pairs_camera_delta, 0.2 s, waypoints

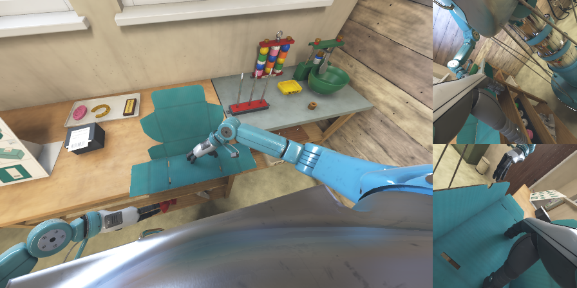R -59 67 662, -5 45 89, -97 20 -15, 96, tips 15 -10 122, 21 100 125, 4 106 125. L -268 253 520, 4 30 95, -95 30 -6, 96, tips 15 13 123, 21 -106 124, 4 -106 125. Base. Head -15 57. Camera 608, 0 -54 -84

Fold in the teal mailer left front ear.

R: position x=+6 y=+7 z=+10 rotation rx=-0.1 ry=+1.5 rz=-0.9 grip=-13 thumb thumb_x=+1 thumb_y=+3 thumb_z=+1 index index_x=+1 index_y=-9 index_z=+2 middle middle_x=+1 middle_y=-9 middle_z=+2 | L: position x=-1 y=-2 z=+1 rotation rx=-0.1 ry=+0.0 rz=+0.0 thumb thumb_x=+0 thumb_y=+0 thumb_z=+0 middle middle_x=+0 middle_y=+0 middle_z=+0
